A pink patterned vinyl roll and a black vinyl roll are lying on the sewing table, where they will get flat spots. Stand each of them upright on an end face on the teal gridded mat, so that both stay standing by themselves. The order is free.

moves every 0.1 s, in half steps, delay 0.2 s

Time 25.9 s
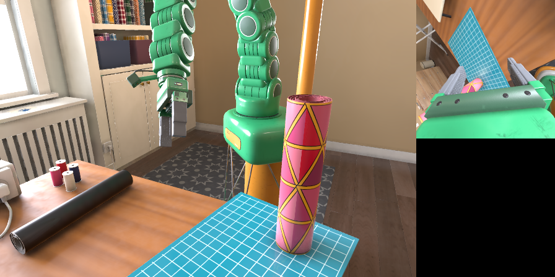C521 R479558392497583444453548574094e484451476

R435514524504484532500
R436516525507486532500
R438516524507486532500
R437518522507484532500
R437520522510484533500
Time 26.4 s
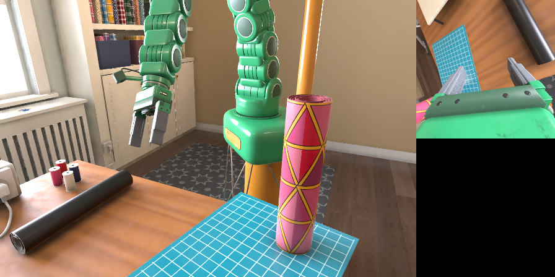C521 R463561397483583446432530567094e485450473

R440520520510486533500
R443522520511486532500
R444528519513486530500
R444530519512486529500
R446534518509488526500
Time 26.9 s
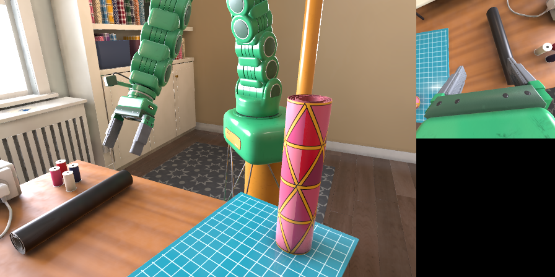C521 R446568402465580451417498556094e492453457

R450536513508490521500
R463536508505494514500
R475534504503500508500e526554438
R487522500e525538454
R496506501498500501500e518518474
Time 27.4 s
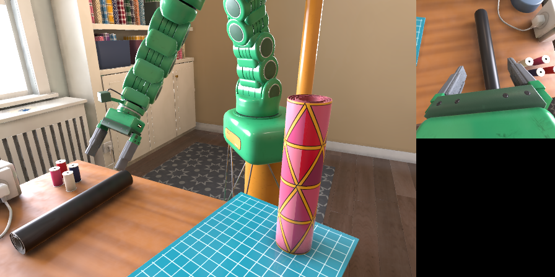C521 R435577405457577453414481548094e496467441

Re512506483
hold
R497504500
R489514488
R478524477
